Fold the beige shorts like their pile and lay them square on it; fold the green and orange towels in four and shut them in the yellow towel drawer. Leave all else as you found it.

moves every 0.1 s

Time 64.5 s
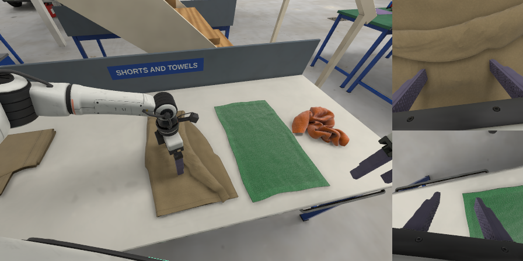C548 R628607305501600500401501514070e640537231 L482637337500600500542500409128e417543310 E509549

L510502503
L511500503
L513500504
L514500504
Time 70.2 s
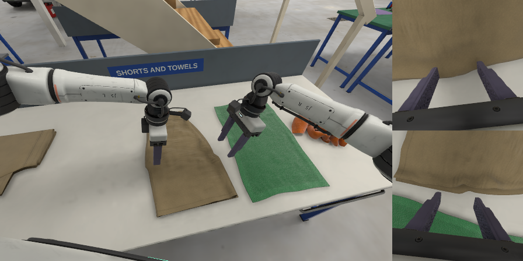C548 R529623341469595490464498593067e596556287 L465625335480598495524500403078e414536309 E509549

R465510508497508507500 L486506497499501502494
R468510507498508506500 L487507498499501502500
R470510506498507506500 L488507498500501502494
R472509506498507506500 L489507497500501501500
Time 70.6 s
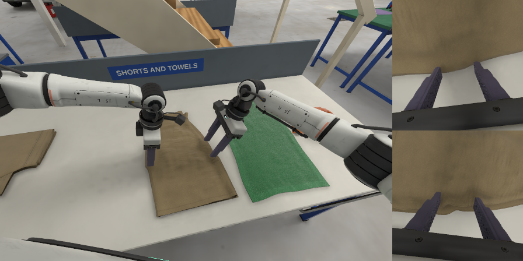C548 R515627344460591490474499597067e587560290 L460628334477597495522500402066e411537308 E509549

R474508505498506505500 L490507498499501501500
R485505503499504503500 L494504499
R495501501
R501500500
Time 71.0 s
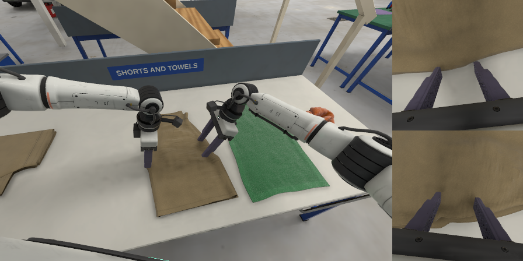C548 R509629345456589491480500598067e582562290 L457630334477597494521500402066e410537307 E509549

L500500500
hold
hold
R501504500 L502504500
R502509500 L503509500
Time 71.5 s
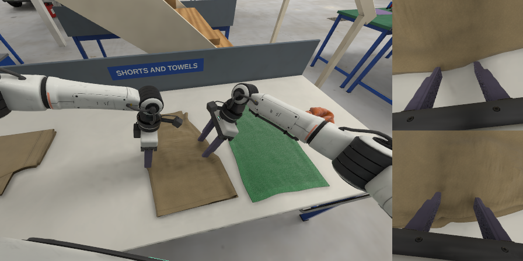C548 R510630345456589491479500598067e583563290 L458630334477597494521500402066e410538307 E509549

R502511500 L503511500
R502510500 L503510500
R502510499 L504510499
R502510499 L504510500
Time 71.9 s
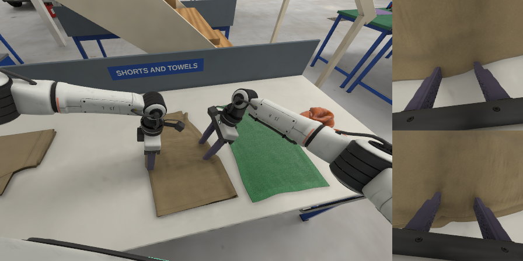C548 R510634345456589491479500598067e582565289 L459635334476597494521499402066e412540308 E509549

R501506500
L501502500
hold
hold
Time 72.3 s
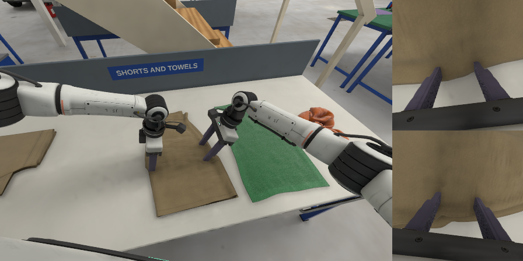C548 R511636345456589491479500598067e582565289 L460637334477597494521500402066e413541308 E509549

hold
R500501500 L499501500
R499503500 L499502500
R498504500 L499502500
R498504499500500500497 L500502500
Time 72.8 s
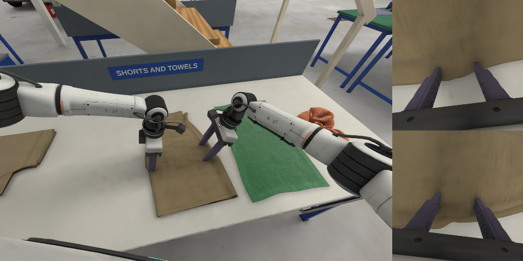C548 R510637345456589491479500598067e581565289 L459637334477597494521500402066e413541308 E509549

R498504499 L500502500
R498504499 L499502500
R497504500500500500496 L499502500
R498504500 L499502500
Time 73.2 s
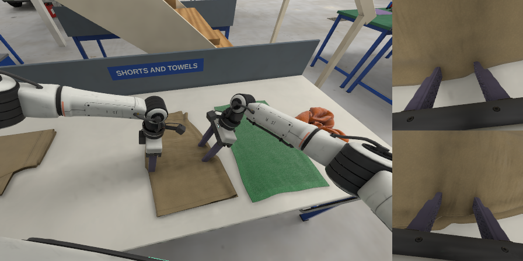C548 R509638345456589491479500598063e580566289 L459638334477597495521500402066e413542308 E509549

R499504499500500500503 L500502500
R500504499500500500497 L500503500500500500493
L499503500
hold
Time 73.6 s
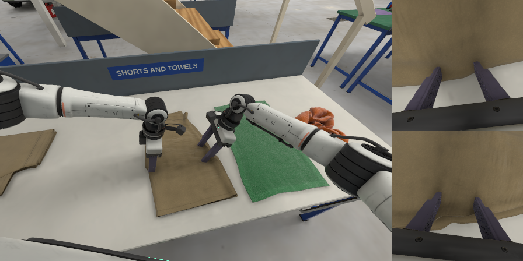C548 R509638345456589491479499598066e581566289 L459638334477597495521500402066e413542309 E509549

R499505499 L499503500500500500504
R499505499499500500493
hold
R500505500500500500494 L499504499499500500494
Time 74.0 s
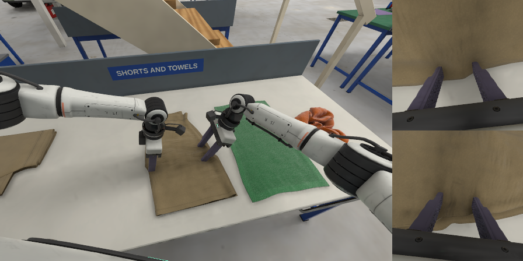C548 R509638345455589491479500598059e580566290 L459639334477597495521500402060e413542309 E509549

hold
hold
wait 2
L499503500
hold
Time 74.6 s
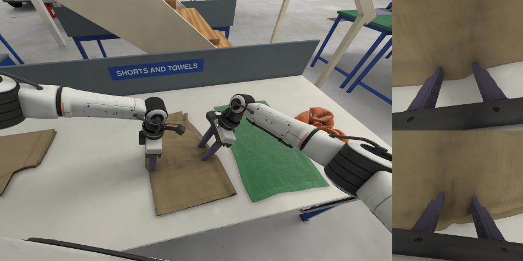C548 R509638345455589491479500598054e580566289 L459639334477597495521500402059e413542309 E509549

hold
R501505499500500499493 L499504499500500501493
hold
L499503499
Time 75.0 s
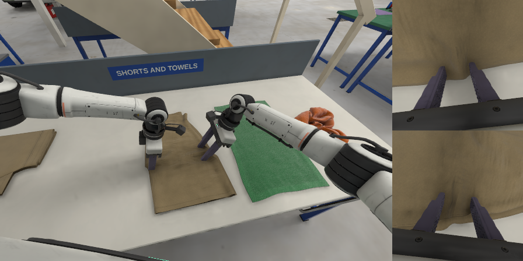C548 R509638345455589491479499598047e580566289 L459639334476597495521501402047e413542309 E509549

hold
R500505500499500500494 L499504499499500500494
hold
R501505500500500499493 L499503499500500500493
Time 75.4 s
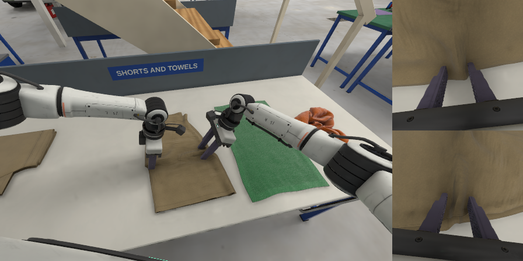C548 R509638345455589490479500598042e580566290 L459639334476597495521500402042e413542309 E509549

hold
R501506500500500499494 L499504500499500500494
hold
R501506500499500500493 L499504500499500500493
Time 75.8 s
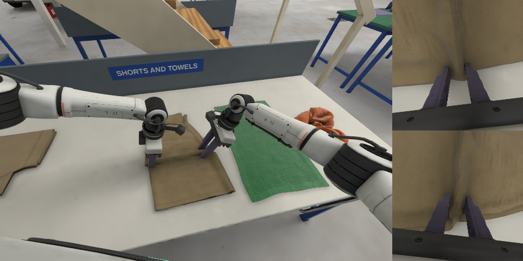C548 R509638345455589491479499598030e580566290 L459639334477597495521500402030e413542309 E509549

hold
R501506499500500499493 L499504499500500500493
hold
R501506499500500499492 L499504500500500500492
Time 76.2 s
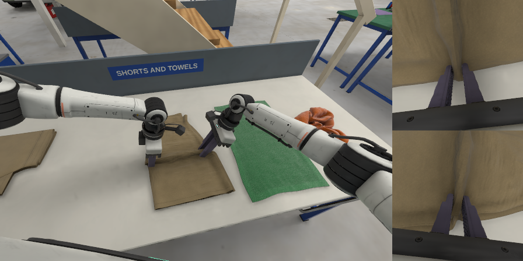C548 R509638345455589491479499598019e580566290 L459639334477597495521500402019e413542309 E509549

hold
R502506499499500499493 L499504500499500500493
hold
R501506499499500499494 L499504501500500501494
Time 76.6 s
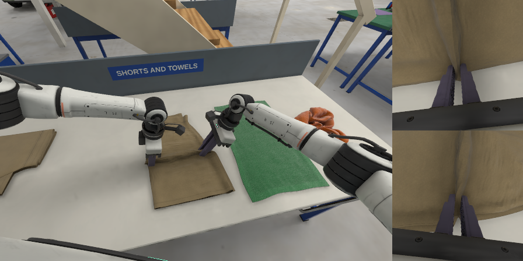C548 R509638345455589491479499598012e580566290 L459638334477597495521500402012e413542309 E509549

R501506499499500499494 L499504501500500501494
R502506499499500499494 L499504501500500500494
hold
R501507498
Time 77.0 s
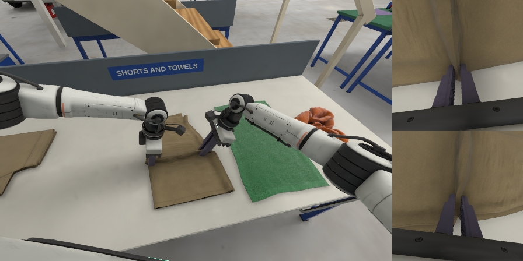C548 R509638345455589491479499598012e580566290 L459638334477597495521500402011e413542309 E509549

hold
R502506499 L499504500500500500495
L499504500500500500495
L499504500500500500495
R501507498
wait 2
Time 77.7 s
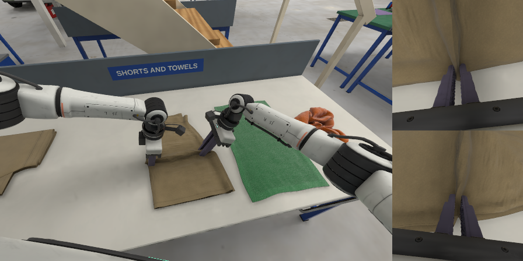C548 R508638345455589491479499598012e580566290 L459638334477597496521501402010e413542309 E509549

R503500499 L499497501499500500500
R503493499 L499490501
R503486499 L500485501499500501500
R502482499 L500482501
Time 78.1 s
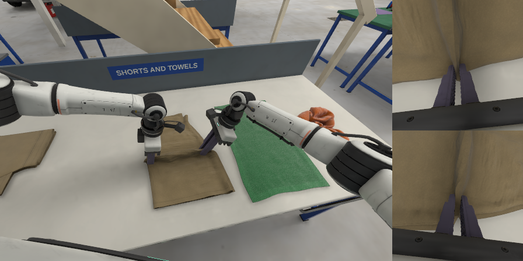C549 R509635344456589490479500598011e581565289 L459635334476597494521499402010e412540308 E509549

R501480500 L500481501
R500479501 L500480500
R500478500 L500479500
R501477500 L500477500
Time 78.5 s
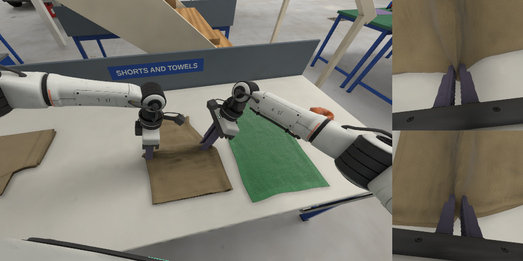C548 R510626344456589490479500598011e584561290 L459626334476597495521500402010e411536308 E509549

R501475500 L500475500
R500473500499500500500 L499474500
R500471500 L500472500
R500470500 L500470500
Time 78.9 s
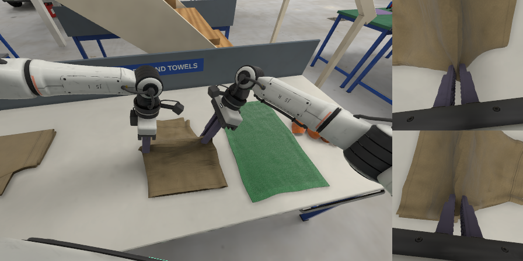C548 R510614344456589490479501598011e585556292 L459614334476597495521500402010e409531307 E509549

R500469500 L500469500
R500468500 L500468501
R500467500 L500468501
R500467500 L500467500
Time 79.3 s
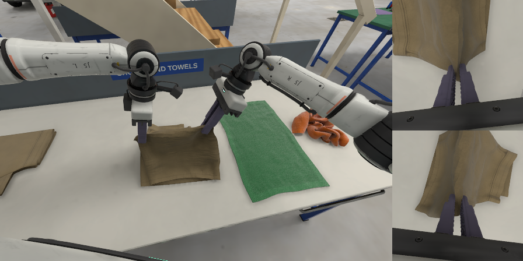C548 R510600345456589490479501598011e586549293 L459601334476597494521500402010e408525306 E509549

R500467500 L500467500
R500467500 L500467500e501483497
R499468500 L500468500e502483497
R500470500 L500469500e501485497
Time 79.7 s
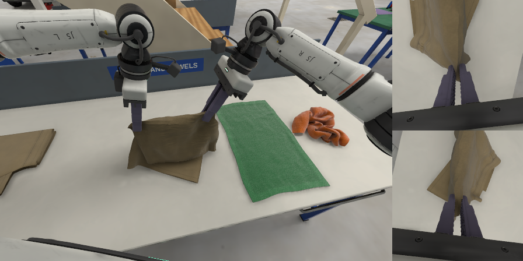C548 R510585345456589490479501598011e586542295 L459586334476597495521500402010e408518304 E509549

R500471500 L500471500e503482497
R500472500 L500472500e504477495
R500474500 L501473500e504476494
R500476500 L500475500e504477493
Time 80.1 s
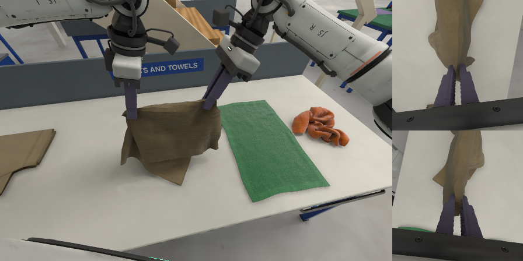C548 R510573345456589490479501598011e584535295 L459574334476597494521499402010e409509302 E509549

R500478500 L500477501e504478493
R500479500 L500479501e505480493
R500480500 L500480500e504484494
R500482500 L500481500e504485494
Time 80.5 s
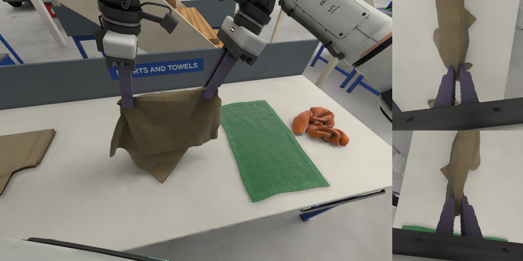C548 R510564345456589490479501598011e582530296 L459564334476597494521499402007e411501299 E509549

R500483500 L500482500e505484494
R500485500 L500484500e504488495
R500490500 L500490500
L500496500
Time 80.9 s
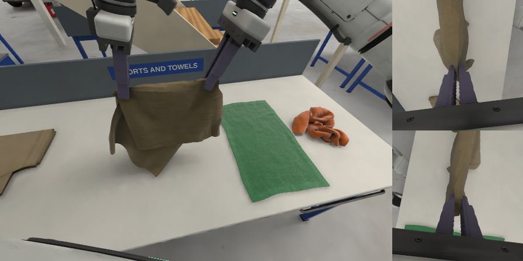C548 R510558345456589490479501598011e581526296 L459558335476597494521500402007e412496297 E509549

hold
hold
hold
hold
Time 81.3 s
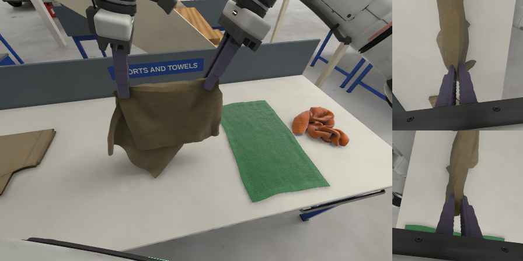C548 R510558345456589490479501598011e581526296 L459558335476597494521499402007e412496297 E509549

hold
hold
hold
hold
